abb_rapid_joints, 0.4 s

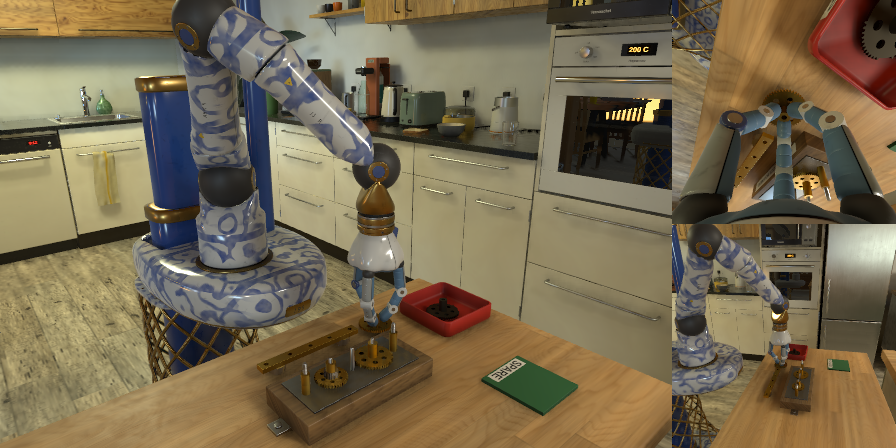R joints 40 32 62 128 -42 44 54, 403 72 881, 0 0 -100, 100 -5 0, 10, tips 0 -13 147, 11 6 148, -12 7 148. Torso joints 510. Base. Camera 932 -462 1288, -72 62 -31, 65 76 -2
MoveAbsJ [40.1,32.0,61.6,127.8,-42.4,44.1,53.6], vmax, fine, tool0;
g_MoveTo 10.2;
Set_thumb [0.0,-12.9,147.3];
Set_index [11.3,6.3,147.6];
Set_middle [-11.6,6.8,147.9];
Set_torso [509.9];
Set_base [0.0,0.0,0.0];

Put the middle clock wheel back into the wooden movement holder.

MoveAbsJ [40.6,31.6,62.2,127.7,-41.8,44.5,53.0], vmax, fine, tool0;
g_MoveTo 0.0;
Set_thumb [0.0,-8.7,144.4];
Set_index [5.1,3.2,143.4];
Set_middle [-5.3,2.6,143.4];
Set_base [0.0,0.1,0.0];
